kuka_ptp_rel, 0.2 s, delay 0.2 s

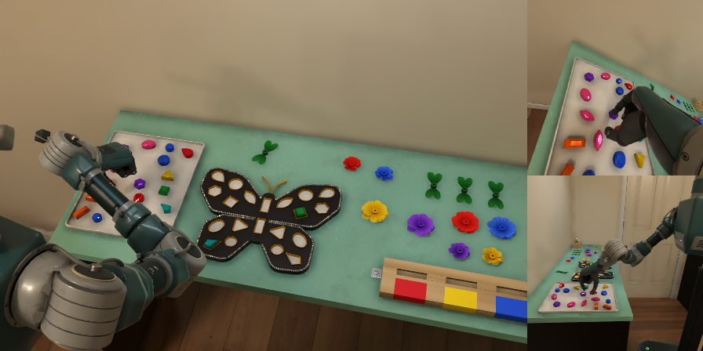R joints 42 -3 -66 95 -1 -106 75, 489 153 835, 3 -2 -100, 98 -20 4, 15, tips 15 25 125, 15 68 126, 6 43 74, -10 40 66, -21 39 59. Torso joints 667. Base. Camera -218 -618 1967, 57 31 -76, 44 -90 -4

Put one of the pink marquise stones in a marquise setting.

PTP_REL {A1 1.74, A2 -0.81, A3 -3.46, A4 -3.48, A5 2.59, A6 1.85, A7 4.09}
GRIP(15.7)
SET_torso({t1 1.2})
